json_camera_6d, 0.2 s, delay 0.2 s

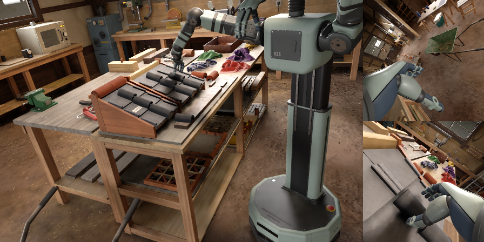R -32 -323 1837, -16 80 58, 38 -49 78, 65, tips 13 1 105, 18 78 105, 3 78 105, -10 79 103. L 203 -271 845, 14 89 44, 77 -38 52, 81, tips 13 10 103, 18 -89 104, 3 -89 105, -11 -90 102. Base. Camera 1516, -14 -89 -44
{"right": {"position": [-0.032, -0.323, 1.837], "rotation": [-0.911, -0.348, 0.222, 0.379, -0.494, 0.782], "gripper": 0.065, "thumb": [0.013, 0.001, 0.105], "index": [0.018, 0.078, 0.105], "middle": [0.003, 0.078, 0.105], "ring": [-0.010, 0.079, 0.103]}, "left": {"position": [0.203, -0.271, 0.845], "rotation": [-0.626, -0.270, 0.731, 0.767, -0.379, 0.517], "gripper": 0.081, "thumb": [0.013, 0.010, 0.103], "index": [0.018, -0.089, 0.104], "middle": [0.003, -0.089, 0.105], "ring": [-0.011, -0.090, 0.102]}, "base": [0.000, 0.000, 0.000]}

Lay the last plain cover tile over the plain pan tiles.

{"right": {"position": [-0.018, -0.302, 1.762], "rotation": [-0.953, -0.238, 0.187, 0.292, -0.564, 0.773], "gripper": 0.065, "thumb": [0.013, 0.000, 0.105], "index": [0.018, 0.078, 0.105], "middle": [0.003, 0.078, 0.105], "ring": [-0.010, 0.078, 0.103]}, "left": {"position": [0.203, -0.271, 0.844], "rotation": [-0.626, -0.270, 0.731, 0.768, -0.378, 0.518], "gripper": 0.081, "thumb": [0.013, 0.010, 0.103], "index": [0.018, -0.089, 0.104], "middle": [0.003, -0.089, 0.105], "ring": [-0.011, -0.090, 0.102]}, "base": [0.000, 0.000, 0.001]}
